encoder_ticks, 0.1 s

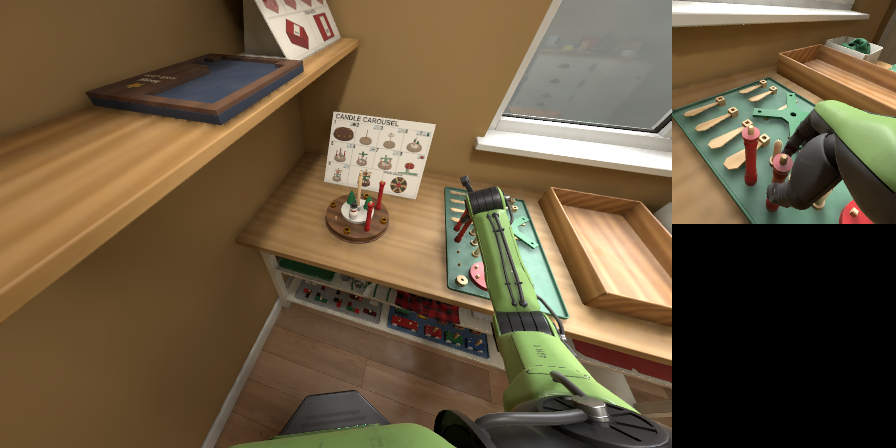R joints 27 35 85 -85 86, 592 -494 114, 41 3 -91, 7 -100 0, 17, tips 15 24 124, 15 70 126, 6 43 74, -10 40 66. Torso joints 668. Base. Camera 129 -8 642, 68 -6 -73, -9 -100 0
2354,2450,3020,1077,3022,17,15,24,124,15,70,126,6,43,74,-10,40,66,668,0,0,2048

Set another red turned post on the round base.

2349,2448,3012,1087,3017,17,15,24,124,15,69,126,6,43,73,-10,40,65,668,0,0,2048
